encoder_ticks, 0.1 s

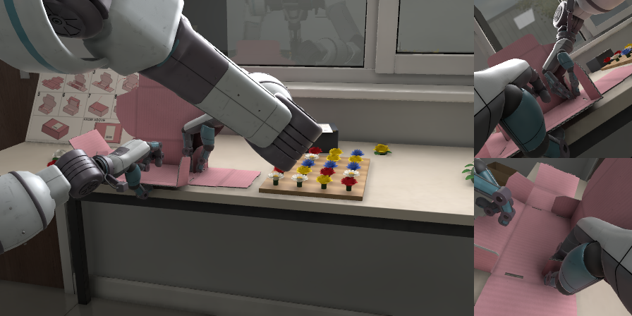R joints 77 27 -48 71 86 -79 -48, 774 -88 773, -20 5 -98, 19 98 1, 0, tips 23 48 154, 29 65 155, 6 65 152. L joints 22 10 -30 117 -36 -31 41, 647 -20 776, 70 -15 -70, -69 14 -71, 31, tips 27 -21 136, 25 -90 135, 8 -54 93. Torso joints 432. Base. Camera -550 -611 1199, 92 28 -28, 29 -96 -2
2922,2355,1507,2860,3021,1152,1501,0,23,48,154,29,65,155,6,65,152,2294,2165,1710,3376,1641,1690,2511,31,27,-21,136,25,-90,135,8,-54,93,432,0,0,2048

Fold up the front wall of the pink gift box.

2919,2342,1502,2822,3027,1145,1488,0,23,71,145,29,50,149,6,61,151,2378,2194,1679,3392,1742,1570,2471,14,23,-28,133,25,-91,135,8,-54,93,431,0,0,2048
